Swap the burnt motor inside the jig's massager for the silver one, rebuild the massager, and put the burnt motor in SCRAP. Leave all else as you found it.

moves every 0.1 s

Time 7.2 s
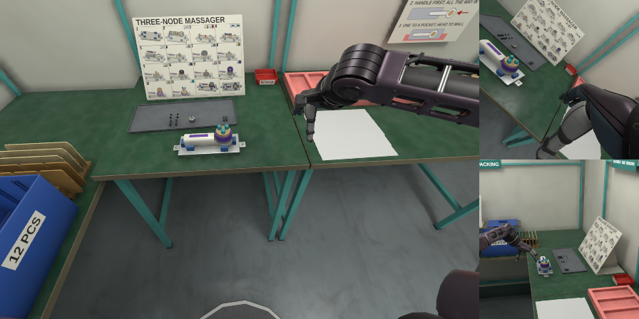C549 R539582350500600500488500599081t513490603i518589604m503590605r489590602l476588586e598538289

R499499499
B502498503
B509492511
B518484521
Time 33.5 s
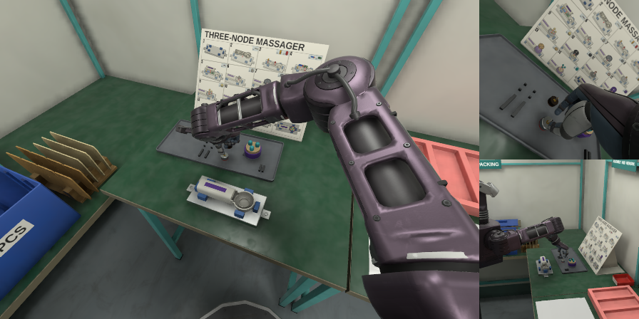C549 R488617362500600500537500593007t512526604i513553606m505537562r492534555l482533550e537543317

R500510500
R500506499
R499503499
R499501499
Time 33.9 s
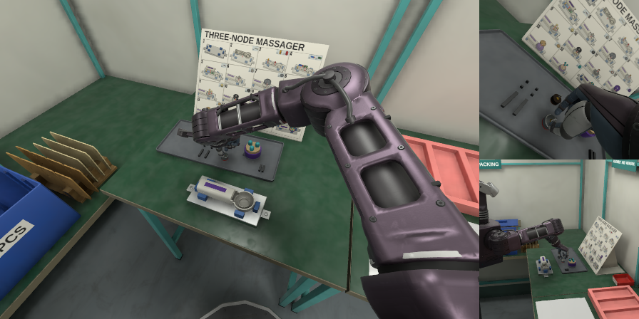C549 R488620362500600500537500593007t512526604i513553606m505537562r492534555l482533550e536545317

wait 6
R500499498
hold
hold
R499499499
hold
Rt500504500i501494500
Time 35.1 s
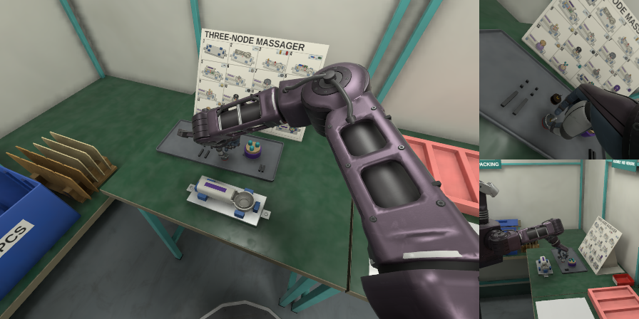C549 R488620362500600500537500593007t512526604i513553606m505537562r492534555l482533550e536545317

hold
Rt500504500i501493500
Rt500504500i500494499
Rt500504500i500494499
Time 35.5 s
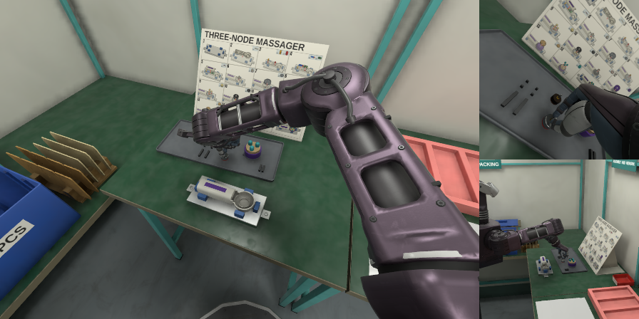C549 R488620362500600500537500593000t512530604i514546606m505537562r492534555l482533550e536545317

Rt500504500
Rt500501500i500499500
Rm500500499r500500499l500500499
R500499499i500499499
R500495499
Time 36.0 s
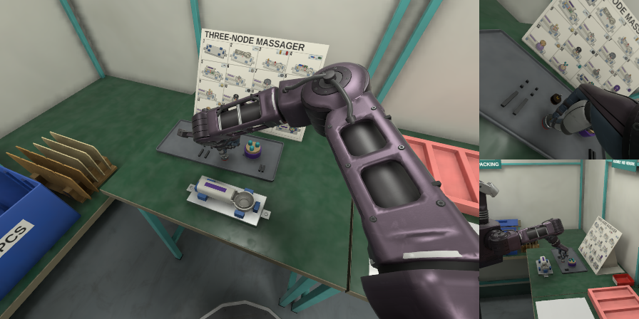C549 R488620362500600500537500593000t512531605i514544606m505537562r492534555l482533549e537545317

R499491499m500500499
R499489499
R499489499
R499493499
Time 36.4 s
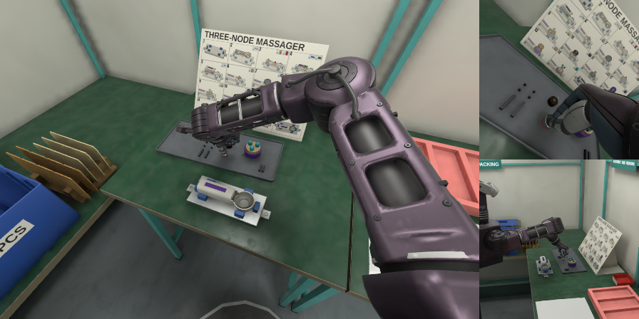C549 R488616362500600500537500593000t512531605i514544605m505537561r492534555l482533549e537543317

R500497499
Rt501502499
hold
hold
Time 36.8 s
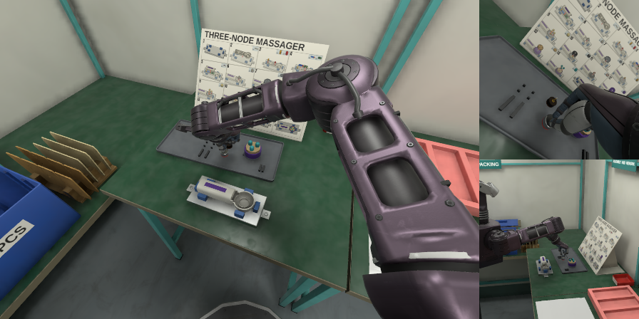C549 R488615362500600500537500593000t513531604i514545605m505537561r492534555l482533549e537542317

R502494490i500498500e503491499
R505488480t500501500e509485498
R509482468e512473495
R512480460e508461491
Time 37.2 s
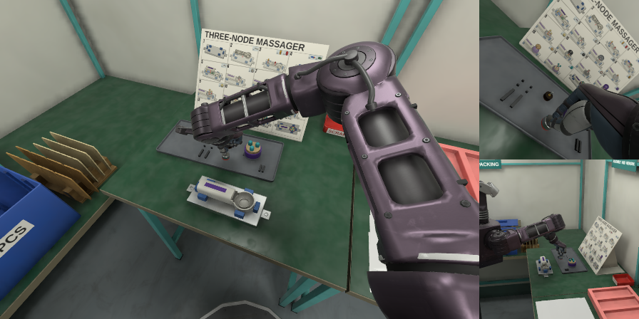C549 R491611355500600501537500593000t513531605i514544606m505537561r492534555l482533549e541536316

R516485454499500499500e506462489
R516492451e504468489
R517497449498500499500e501474490
R517500448e501481492
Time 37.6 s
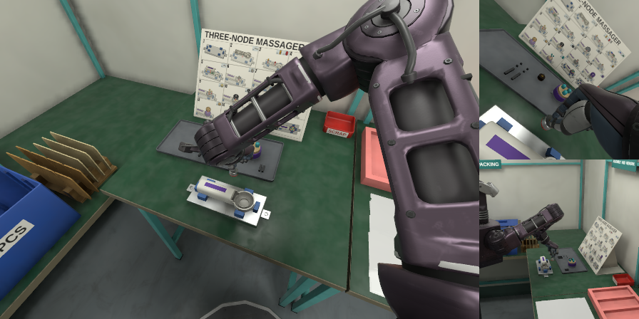C549 R498607335500600500536500593000t513531605i514544606m505537561r492534555l482533549e543522312

R515503454e501492496
R512505462e499499499
R507510477499500499500
R502515489
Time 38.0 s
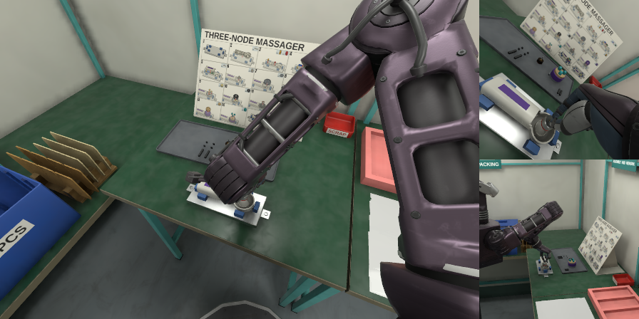C549 R503610320500600499537501593000t513531605i514544606m505537561r492534555l482533549e542521311

R499511497
R499505499
hold
hold
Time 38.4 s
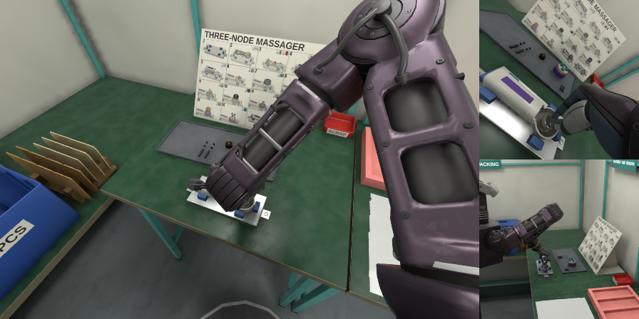C549 R503613319501600499537501593000t513531605i514544606m505537561r492534555l482533549e541523312

hold
R500502500504500500500
R500504500508500500500
R500505499507500500500
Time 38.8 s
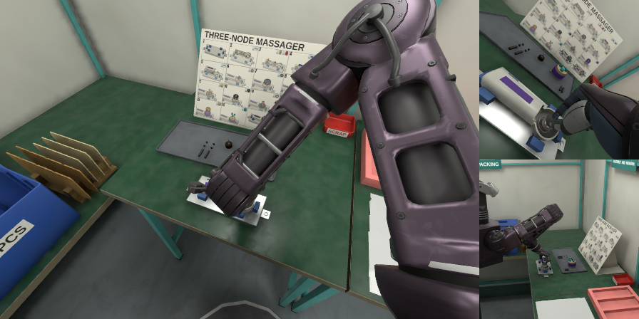C549 R503613319501600504537496593000t513531605i514544606m505537561r492534555l482533549e540524313

R500505499e492503501
R500506499e494502501
R499506499
hold
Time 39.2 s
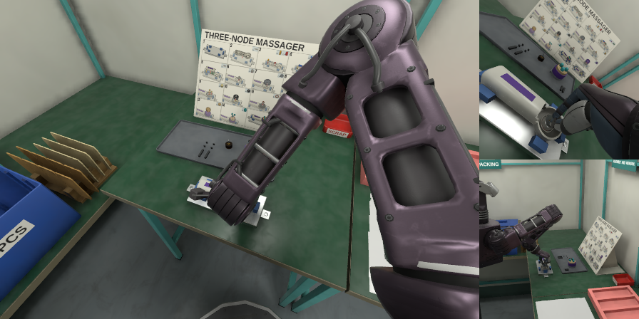C549 R504616319501600507536494593000t513531605i514544606m505537561r492534555l482533549e537526314

Ri500499500
Rt500501500
Rt500499500i500501500
Rt500496500i500503500
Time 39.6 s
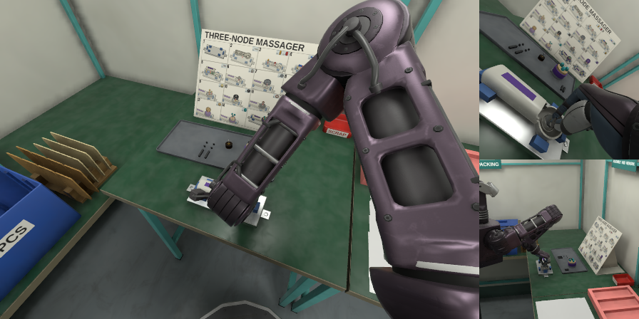C549 R504617319501600507537494593000t513530605i514544606m505537561r492534555l482533549e537527314

Rt500494500i499506500
Rt500493500i498513500m500500501
Rt500497500i499510500r500500501l500500501
Rt500500499
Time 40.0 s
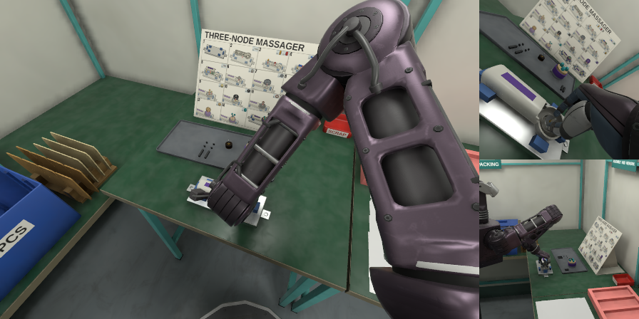C549 R504617319501600507537494593008t513524605i513552606m505537562r492534555l482533549e537527314

Rt500502500
hold
R499499500
R499492500
R499484499
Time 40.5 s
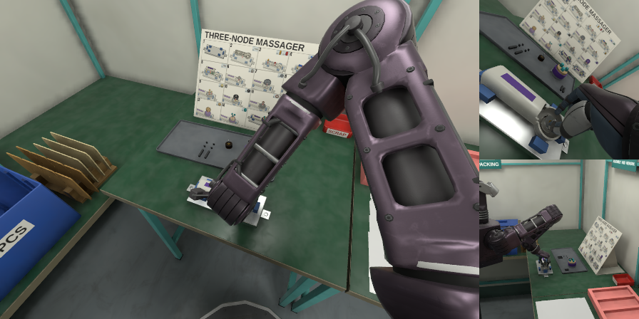C549 R504615319501600507537494593007t513526605i513553606m505537562r492534555l482533550e538526313

R500481498
R500483499
R499489500
hold
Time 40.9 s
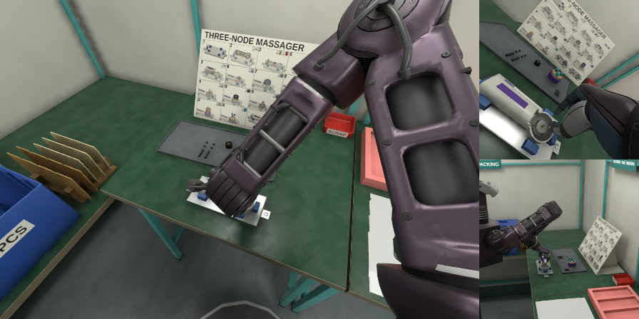C549 R504609319501600507537494593007t513526605i513553606m505537562r492534555l482533550e540520311

hold
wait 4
Rt500496501i500505501m500500504
Rt500485502i501517502m499504520
Rt500473500i503527500m498523537
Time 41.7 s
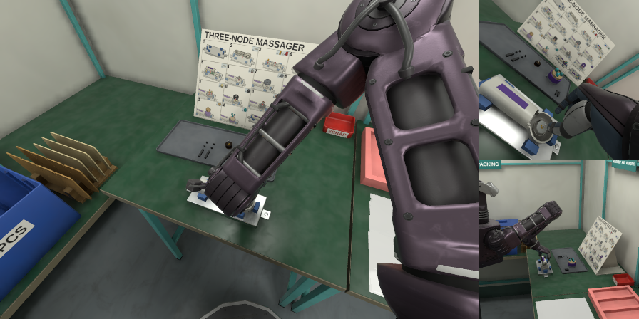C549 R504609319501600507537494593014t513521606i513559607m505537568r492534555l482533550e540520311

Rt500469498i506529498m499543538
Rt500477497i505520497m501547523
Ri504510498m502531506
Rm501516500
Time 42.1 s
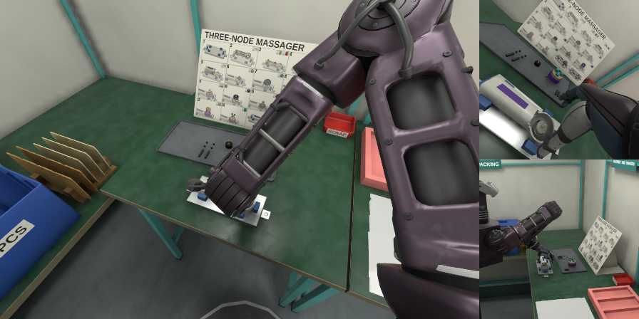C549 R504609319501600507537494593081t513491604i519588605m505584606r492534555l482533550e540520311

hold
R500498500t500504501i500495501m500495500
R500492504500501500500t500504501i500495501m500496500
R501487510500503500500t500508501i500496501m500496500e507488494
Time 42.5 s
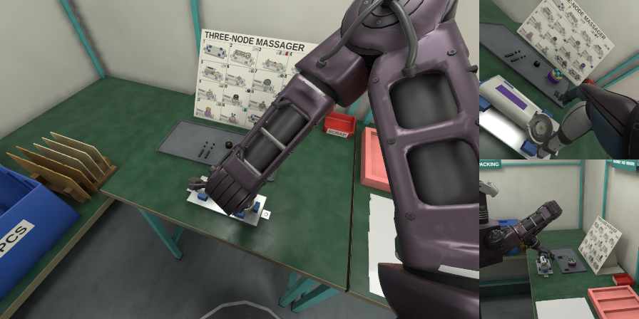C549 R504607320501600506537494593078t513493604i519582606m505584605r492534555l482533550e541519311

R503490525499506500500i501500499m500496500e507488493
R506497540498509501500i501502499e509495497
R507500549498511501500i501503499e509504502
R507501551499511500500i500503498e506511505
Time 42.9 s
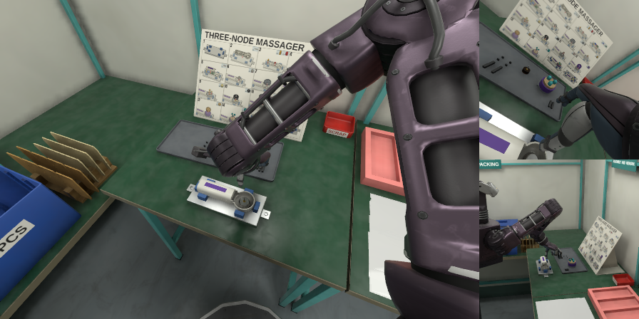C549 R506605335500600504548496588069t513499605i520579607m505581605r492534555l482533550e544517310

R507502551499511500500i500504498e503513506
R507502550498511501500t500504501i500506499m500498500e499516507
R507501548498511501500t501519500i500499500m500491499r500500498l500500498e496516507
R506502543499510500500t500499500i500502499m501500500r500500501l501500500
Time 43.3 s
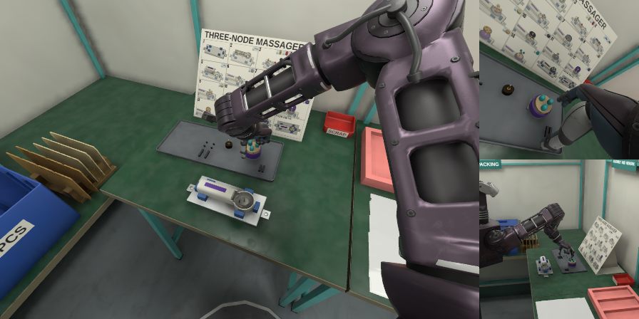C549 R509606356500600500561500579063t513504605i520582607m505578605r492534555l482533550e545523312

R504507530500506500500i500500499m500502500r500500501
R501512515500503500500i500501498m500505500r500500501l500500501
R500509504i500499499
R499503500
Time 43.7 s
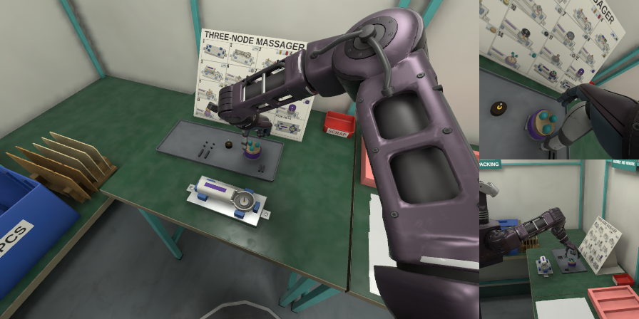C549 R511609365500600499566501575069t512499605i520580605m505580605r492534556l482533550e543529314

hold
hold
hold
R499507499
R498515500501499500500e504516504
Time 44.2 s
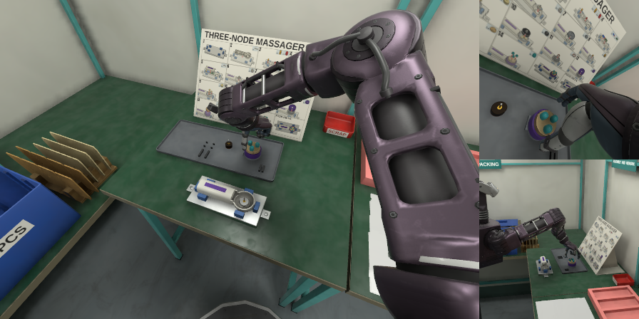C549 R511611365500600500566500575069t512499605i520580605m505580605r492534556l482533550e542530315

R498522500500498500500
R500525500
R500521499
R499516498
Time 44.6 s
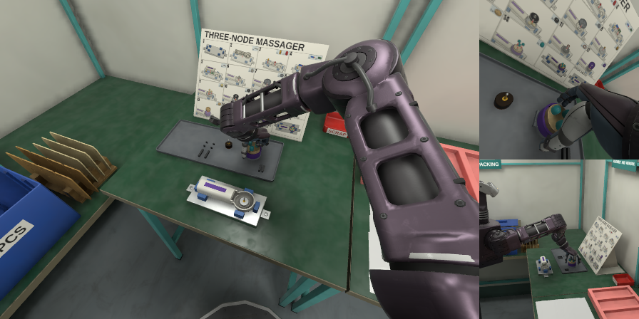C549 R510620365500600499565501576069t512499605i520580605m505580605r492534556l482533550e542538316

hold
R499502499
hold
Rt500510500i500488500m500488500
hold
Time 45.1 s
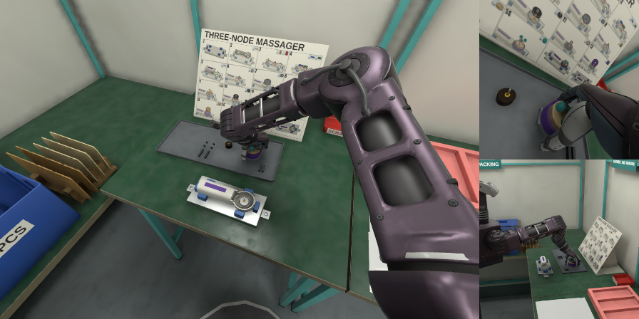C549 R510623365500600500565500576065t513500605i520578605m505578605r492534556l482533550e542540317

Rt500510500i500488500m500488500
Rt500509499i500488500m500488500
Rt500506500i500497500m500497500
Rt502524497i499491499m500491498r500500498l501500498
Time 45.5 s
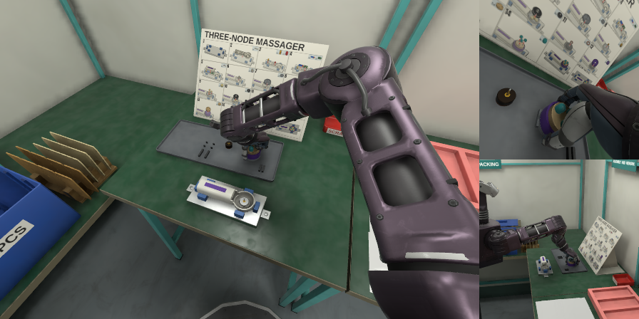C549 R510622365500600500565500576050t512505605i520567606m505567606r492534556l482533550e542540317

Rt503541490i498484497m500485495
Rt504543488i498481496m500481494r500500497
Rt504544485i498477494m499478492l500500498
Ri498476494r500500498
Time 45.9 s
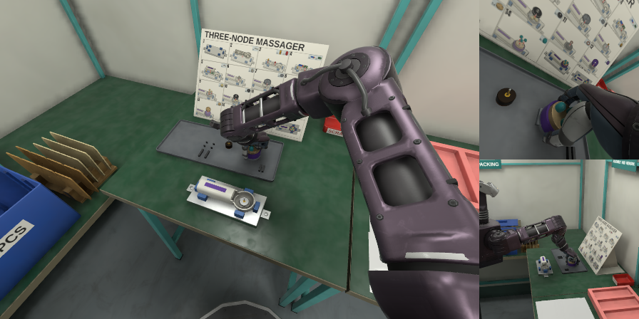C549 R510623365500600500565500576047t513508605i520568605m505568605r492534553l482533548e542540317

Rr500500498l500500498
Rr500500498l501500498
hold
R499495497r500500498l500501498
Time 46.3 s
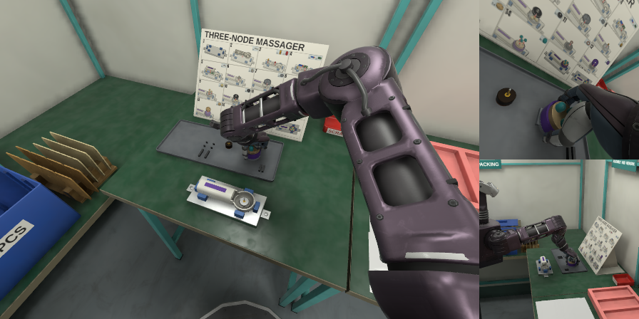C549 R510622365500600500565500576047t513508605i520568605m504568605r492533551l483533545e542540317

R498488492
R497478484
R496469477r500501498l500501499e506472493
R495467470
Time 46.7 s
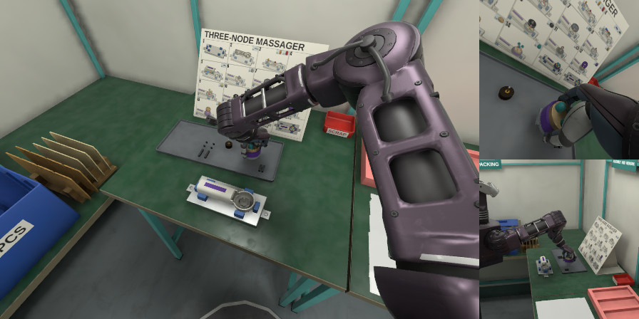C549 R509612358500600500565500576047t513508605i520568605m504568605r492534548l482535544e544532315

R493471463e500468490
R492480458e493468489
R492489453t503543486m501478493r499501499l500500499e490476491
R492495451e491485493
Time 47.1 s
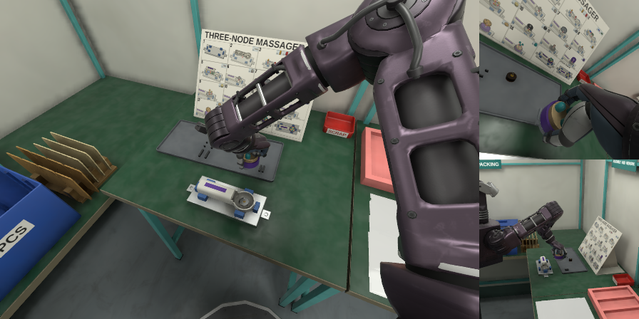C549 R506606340500600500565500576047t513508605i520568605m505568605r492535547l482535543e543520311

R491498450500501500500e486488494
R492500453e478485492
R492501458e476487492
R494506468
